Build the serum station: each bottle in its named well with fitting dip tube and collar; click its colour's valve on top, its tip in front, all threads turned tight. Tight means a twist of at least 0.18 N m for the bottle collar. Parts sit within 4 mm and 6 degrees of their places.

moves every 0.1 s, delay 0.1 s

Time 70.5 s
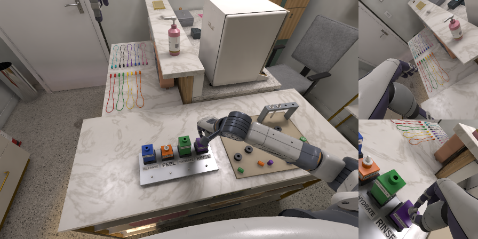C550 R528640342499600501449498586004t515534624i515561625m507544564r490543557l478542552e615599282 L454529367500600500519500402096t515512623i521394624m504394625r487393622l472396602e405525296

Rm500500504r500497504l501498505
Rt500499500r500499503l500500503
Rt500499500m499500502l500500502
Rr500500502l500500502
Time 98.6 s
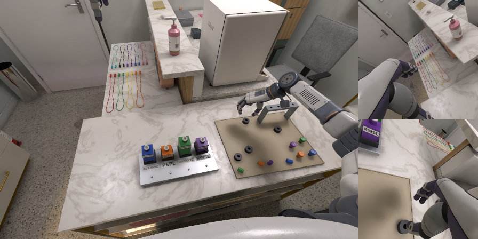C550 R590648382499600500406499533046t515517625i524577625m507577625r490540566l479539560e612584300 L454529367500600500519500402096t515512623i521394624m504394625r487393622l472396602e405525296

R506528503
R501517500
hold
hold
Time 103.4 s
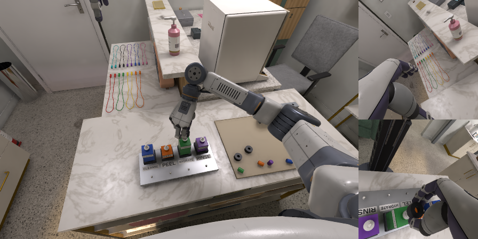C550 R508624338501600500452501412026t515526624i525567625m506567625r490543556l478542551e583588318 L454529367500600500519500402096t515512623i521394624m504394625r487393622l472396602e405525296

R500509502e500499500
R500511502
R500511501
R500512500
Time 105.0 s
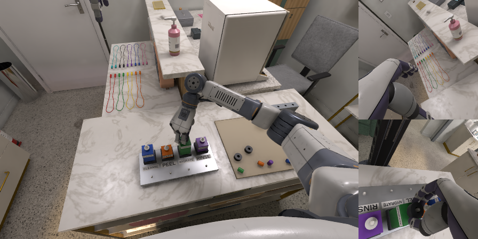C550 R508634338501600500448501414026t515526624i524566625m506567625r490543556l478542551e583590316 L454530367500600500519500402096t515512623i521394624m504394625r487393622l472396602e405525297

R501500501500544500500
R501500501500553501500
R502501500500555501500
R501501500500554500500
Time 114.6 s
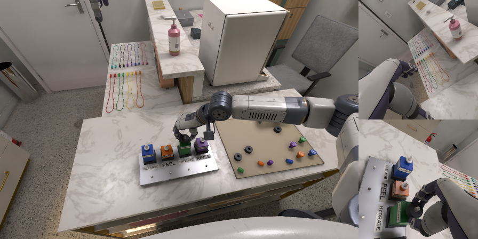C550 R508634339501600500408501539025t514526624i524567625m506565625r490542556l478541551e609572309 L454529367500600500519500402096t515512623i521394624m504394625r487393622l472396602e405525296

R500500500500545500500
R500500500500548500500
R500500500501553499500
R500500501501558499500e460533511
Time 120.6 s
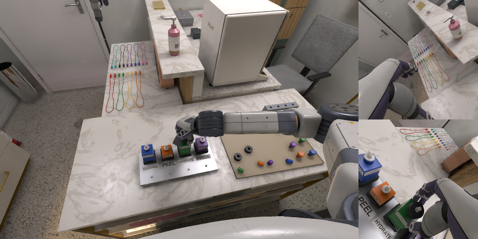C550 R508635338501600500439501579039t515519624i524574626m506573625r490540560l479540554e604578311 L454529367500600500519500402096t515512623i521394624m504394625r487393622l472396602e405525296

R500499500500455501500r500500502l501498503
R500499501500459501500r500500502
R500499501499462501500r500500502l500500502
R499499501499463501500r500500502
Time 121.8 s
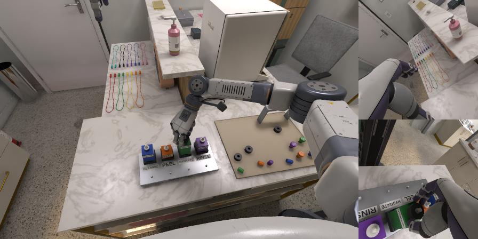C550 R508635338500600500456500410038t515520624i524573626m506574625r490540566l479539559e585570324 L454529367500600500519500402096t515512623i521394624m504394625r487393622l472396602e405525296

R501500500500448499500t500505500i500495500m500496500
R501500500501467499500
R501500501501487499500t500505500i500494500m500496501
Rt500505500i500494500m500496501
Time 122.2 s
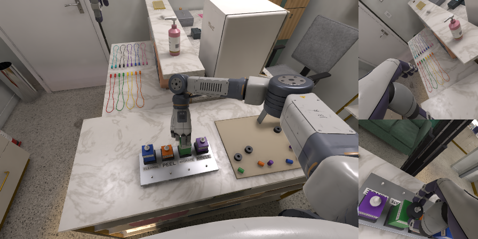C550 R508635338500600500504500400031t515524625i524569626m506570625r490540566l479539559e573569328 L454530367500600500519500402096t515512623i521394624m504394625r487393622l472396602e405525296

Rt500499500i500499500m500495500
R500500500500500500500m500494500
Rt500503499i499497499m500499499
R500501500500501500500t501513497i499493498m500497498r500500499l500500499
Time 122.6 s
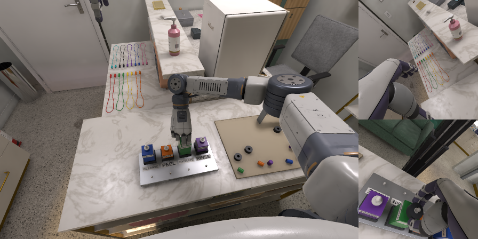C550 R508635338500600500505500400029t515522625i524568626m506566626r490540566l479539559e573569328 L454530367500600500519500402096t515512623i521394624m504394625r487393622l472396602e405525296

R500501500500518500500t501517496i499492498m500496498r500500497l501500497
R500500500500541500500t501517496i499491498m500494498e533502491
R501500500500555500500t502518496i499490498m499493498r500500497
R501500500500559500500t503519495i498489497m499491497r500500497l501500498
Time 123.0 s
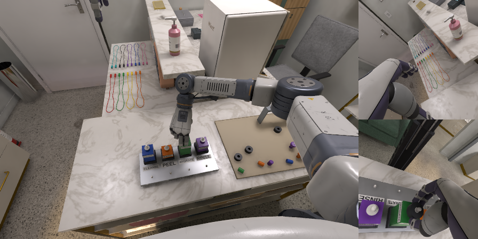C550 R508635338501600500469500405026t514525624i524567626m507567625r490540563l479539557e579569326 L454530367500600500519500402096t515512623i521394624m504394625r487393622l472396602e405525296

R500500500500560500500t504521494i498488496m499490496l500500498e550497479
R500500501501560500500t505522493i498487496m500490496r500500497l500500498
R500500501501554501500r500500497l500500498
R500500500501547501500l500501498
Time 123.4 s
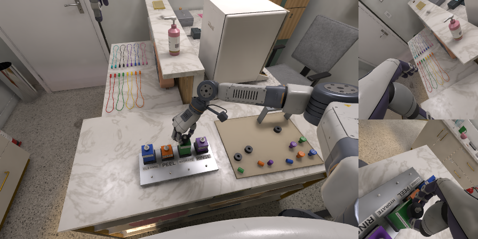C550 R508635338501600500409501459026t514525624i524567625m506566625r490540560l479539554e598568319 L454529367500600500519500402096t515512623i521394624m504394625r487393622l472396602e405525296

R500500500500542500500r500501498l500501498
R500500500500539500500
R500500500500537501500
R500500500500537501500t504517496i499490498m499493498r499501498l500501499
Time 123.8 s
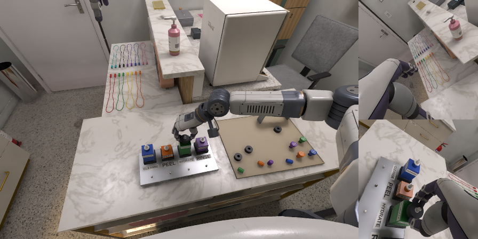C550 R508635338501600500401501516026t514525624i524567625m507566625r491541558l479540552e607566313 L454529367500600500519500402096t515512623i521394624m504394625r487393622l472396602e405525296

R500500500500538500500
R500500500500541499500t504519495i498489497m499492497
R500500500501545500500t504522494i498487496m500491496r500502499
R500501501501551500500l500501500
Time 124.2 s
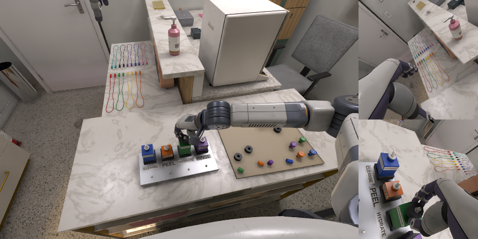C550 R508635338501600499424501565026t515525624i524567626m506566625r490541556l478541551e608571310 L454529367500600500519500402096t515512623i521394624m504394625r487393622l472396602e405525296

R500501501501556500500t504523493i498487496m500491497
R500500501500559499500e455534513
R500500501500555499500t503517496i498490498m500493498
R499500500500535499500t501506499i500497499m500498499
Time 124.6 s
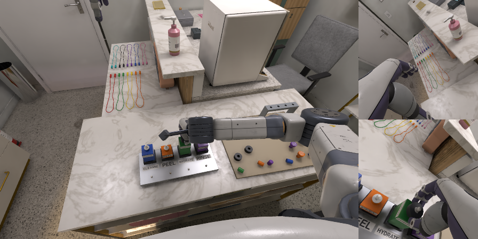C550 R508635339499600500492500600026t515525624i524566626m506565625r490543556l478542551e597584313 L454529367500600500519500402096t515512623i521394624m504394625r487393622l472396602e405525297

R500500500500510499500t500499500i500501500m500501500
R501501500500481499500t500497500i500503500m500503500e516487499
R501501500500459499500t500495500i500505500m500505500
R501500500500448499500t500495500i500506500m500507500r500498504l500500502
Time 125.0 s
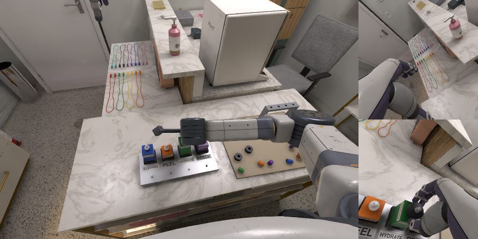C550 R508635339500600500494500600031t515522624i524569626m506568625r490543556l478542551e592587314 L454529367500600500519500402096t515512623i521394624m504394625r487393622l472396602e405525296

R500500500500446500500t500497500i500504500r500499503l501498505
R500500499499446500500t501500500m500502500r500498507l501497506e530468492
R500500499499447500500t500501500i499500500r500500504l500499503e518463500
R500499500500453501500r500500502l500500502
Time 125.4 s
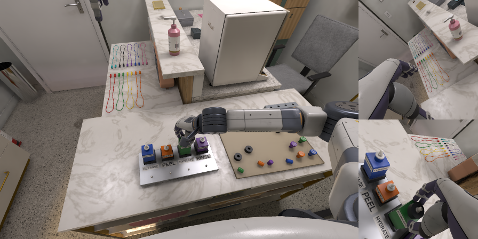C550 R508636338502600500421502561039t515519624i524574626m506573625r490541562l478540557e608572311 L454529367500600500519500402096t515512623i521394624m504394625r487393622l472396602e405525296

R500499501500460502500t500501500r500500502l500500502
R500500501499463501500
R500499501499464501500r500500502
R499499501500464500500r500500502l501500501
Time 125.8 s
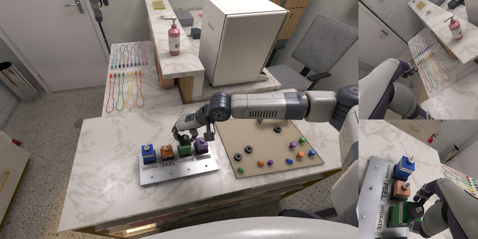C550 R508635338501600500401501511038t515520624i523574626m506573625r490541564l478540558e607564313 L454529367500600500519500402096t515512623i521394624m504394625r487393622l472396602e405525296

R499500500500463500500
R499500499500457500500r500499501
R500500499499451501500r500499501l500499501
R500500500499446501500
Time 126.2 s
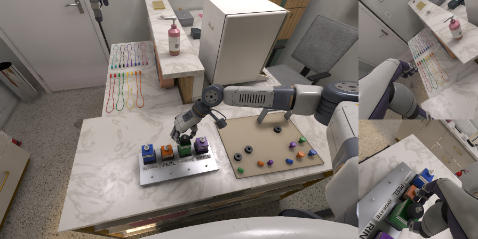C550 R508635338501600500411501454038t515520624i523574626m506573625r490540566l479539559e599567318 L454529367500600500519500402096t515512623i521394624m504394625r487393622l472396602e405525297

R500500500500445500500
R499500499500446500500e454500520
R500500499500448500500t500505500i500494500m500495500
R500500500500464499500
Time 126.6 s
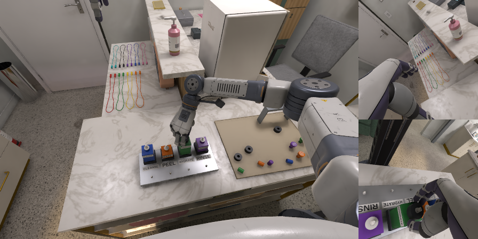C550 R508635338499600500460499409038t515520624i523573626m506573625r490540566l479539560e586569324 L454529367500600500519500402096t515512623i521394624m504394625r487393622l472396602e405525296

R501500501501483499500t500505500i500493500m500495500
Rt500501500i500493500m500495500
Rt500503499i500497499m500499499
R500500500t500512497i499495498m500496498r500500498l500501498
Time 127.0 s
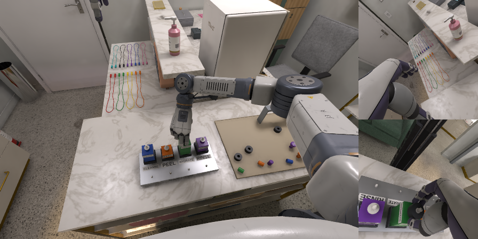C550 R508635338500600500482500402029t515523625i524566626m506567626r490540566l479539560e578568327 L454529367500600500519500402096t515512623i521394624m504394625r487393622l472396602e405525296

Rt501521494i499493497m500494497r500500497l501500497
R499500500t502523494i499490497m499491497l501500497
Ri499489497m499490497r500500497l501501497
R500500500500502500500t502523493i498487496m499489496r500500497l501500497
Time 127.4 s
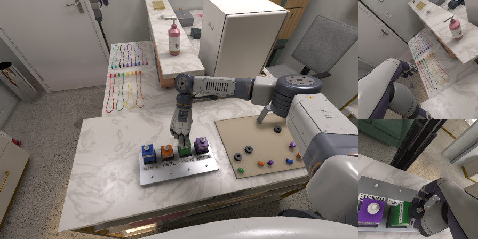C550 R508635338500600500482500402026t516526624i524567625m506568625r490540563l479539557e578568327 L454529367500600500519500402096t515512623i521394624m504394625r487393622l472396602e405525296

R500500500500519500500t503532488i497483495m500484494r500500497l500500498
R500500500500540500500t503533487i497482494m500484493r500500497l500500498e534499489
R501500501500551500500t503534487i498482494m500483493r500500497l500500498
R501500501500554500500l500501498
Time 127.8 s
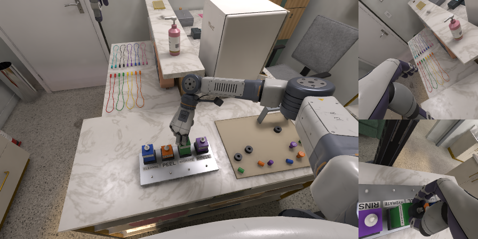C550 R508635338501600500441501419025t514527624i524566625m506568625r490540559l479540554e588568323 L454529367500600500519500402096t515512623i521394624m504394625r487393622l472396602e405525296

R500500500500555500500t505534486r500501498l500501498e543497479
R500501500500554501500
R500500501501549501500e530488484
R500500501501542500500r499501499l500501499
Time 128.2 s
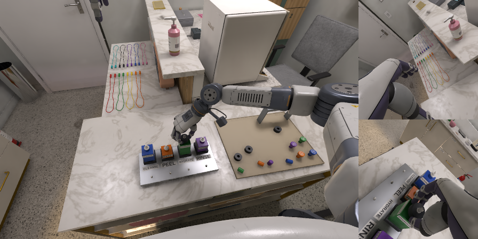C550 R508635338501600500402501481024t514527624i525565625m507568625r491541557l479540552e603566316 L454529367500600500519500402096t515512623i521394624m504394625r487393622l472396602e405525297

R500500500500539500500e516498489
R500501499500539500500e513513487
R500501500500539500500t506534486i496483494m499482493r500502499
R500500501500540500500
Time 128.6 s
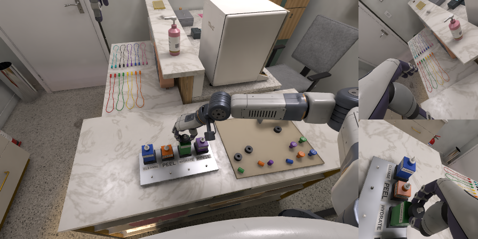C550 R508635338501600500404501528024t514527624i525565625m507568625r490541557l478541551e608566312 L454529367500600500519500402096t515512623i521394624m504394625r487393622l472396602e405525296

R500500501500543500500
R500501501501547500500
R500501502501551500500
R500500502501553500500
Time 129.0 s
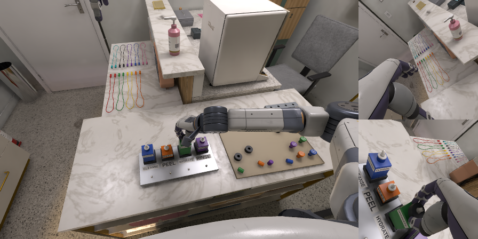C550 R508635338500600500438501579025t515526624i524565625m507567625r490543556l478541551e607575310 L454529367500600500519500402096t515512623i521394624m504394625r487393622l472396602e405525296

R500501501500555500500
R500501500500551499500t504526491i498487496m499487495e456528511
R500500500500532499500t501509498i499495499m500495499
R500500501500508499500t500499500i500501500m500501500
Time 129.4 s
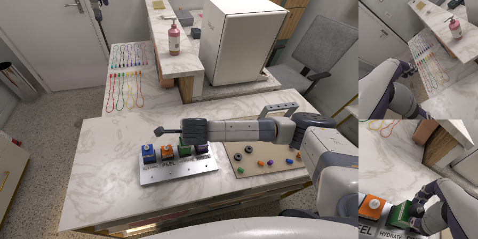C550 R508635338499600500505500600025t515526624i524565625m507567625r490543556l478541551e593588313 L454529367500600500519500402096t515512623i521394624m504394625r487393622l472396602e405525296

R501501501500480499500t500497500i500503500m500503500
R501501500500459499500t500496500i500505500m500505500
R501501499500448500500t500493500i500508500m500509500r500498504l500500503e541468491
R500500500500446500500t500495500i500506500m500506500r500499504l500499503
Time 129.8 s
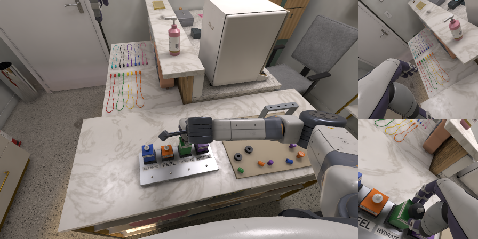C550 R508636339501600500473500596034t515522624i524570626m507572625r490543556l478541551e597586312 L454529367500600500519500402096t515512623i521394624m504394625r487393622l472396602e405525297

R500500500500447500500t500498500m500501500r500498507l501498506
R499500500499450501500l500499503e517467500
R500500500499455501500t500501500r500500503l500500503
R500499502500460501500r500500502l500500502
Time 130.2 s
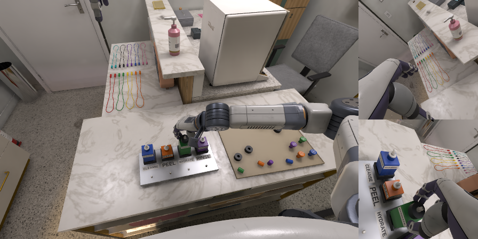C550 R508636338501600500416501554041t515518624i524574626m507575625r490540563l478540556e608573310 L454529367500600500519500402096t515512623i521394624m504394625r487393622l472396602e405525296

R500500501500464501500t500503500i500497500m499497500r500500503l501499503
R499499502500474502500t500505500i500494500m499495500
R499499501500486501500t500505500m500495500
Rt500505500i500494500m500495500
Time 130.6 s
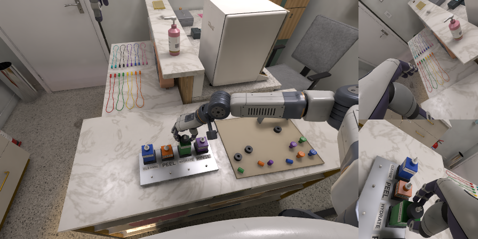C550 R508636339500600500401500513034t515522624i524570626m506571625r490540566l479539559e607565313 L454529367500600500519500402096t515512623i521394624m504394625r487393622l472396602e405525296

Rt500504500i500494500m500495500
Rt500499500i499499500m500495500
Rt500504499i499498499m500499499
Rt501518495i498492497m500494497r500500498l500500498
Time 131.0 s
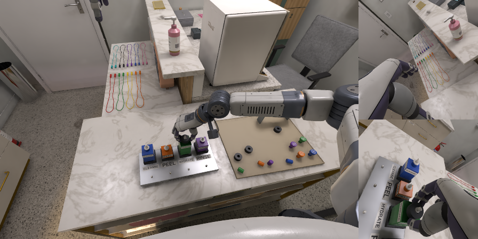C550 R508636339500600500401500511029t515522625i524567626m506566626r490541566l479539560e607565313 L454529367500600500519500402096t515512623i521394624m504394625r487393622l472396602e405525296

Rt502528491i498487496m500490495r500500497
Rt502526492m500489496l501500497
R500500500500506500500r500500497l501501497
R500501499499519500500m499489496r500500497e505511493
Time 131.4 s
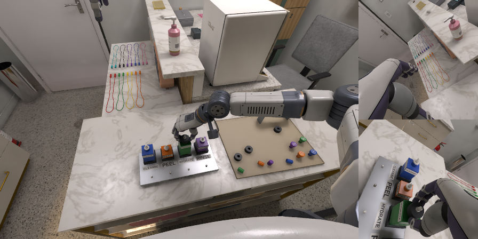C550 R508636339500600500401500514026t515526624i523567625m507566625r490540563l479539556e607565313 L454529367500600500519500402096t515512623i521394624m504394625r487393622l472396602e405525296

R500501499499531500500r500500497l500500498e507527486
R501500500500540500500i499487496r500500497l500500498e506538482
R501500501501544500500t505528490i498485496m500487495l500500498
R500500501501536500500t505532488i498483495m500485494r500501497l500501498
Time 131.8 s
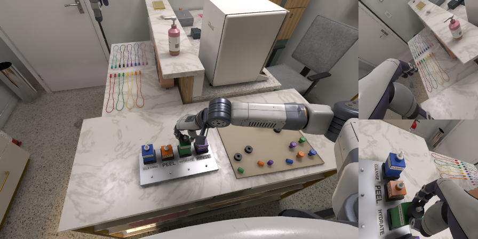C550 R508636338500600499421501561025t514526624i524566625m506566625r490540559l479540554e609577307 L454529367500600500519500402096t515512623i521394624m504394625r487393622l472396602e405525297

R499500501501519500500t506534487i497482494m500484493l500501498
R500500501
Ri497483494r499501498l500501499
Rl500501499
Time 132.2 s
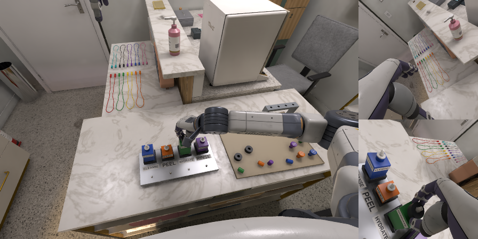C550 R508636339500600500432500573025t512526624i524565625m507566625r490541557l478541552e608580307 L454529367500600500519500402096t515512623i521394624m504394625r487393622l472396602e405525296

R500500500500509500500
R500500500500523500500
R500501500500533500500t509534486r500501499
R500501500500537500500
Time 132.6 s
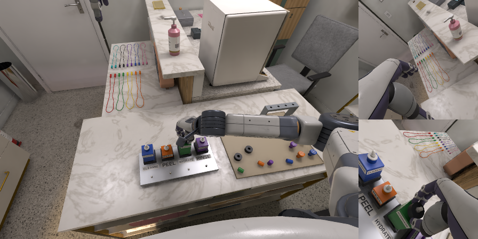C550 R508636339500600500453500588024t510526624i525565625m507566625r490542556l478542551e604585307 L454529367500600500519500402096t515512623i521394624m504394625r487393622l472396602e405525296

R501500500500528499500
R501500500500514499500t514533487m498483493
hold
Rt518533487
